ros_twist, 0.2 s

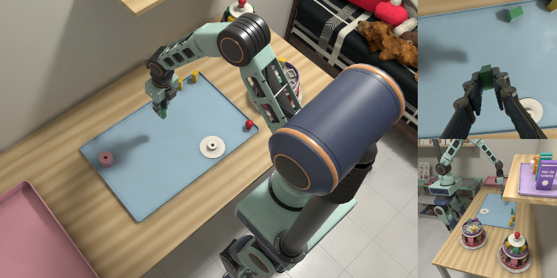R 556 80 176, 13 2 -99, 12 -99 0, 18. Base. Camera -136 499 1374, 36 -34 -87, -66 -75 2

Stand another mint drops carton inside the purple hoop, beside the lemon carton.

twist: {linear: {x: -0.075, y: -0.221, z: 0.052}, angular: {x: 0.03, y: 0.00, z: -0.23}}
gripper: {position: 0.017}
cmd_vel: {linear: {x: 0.000, y: 0.000}, angular: {z: 0.00}}
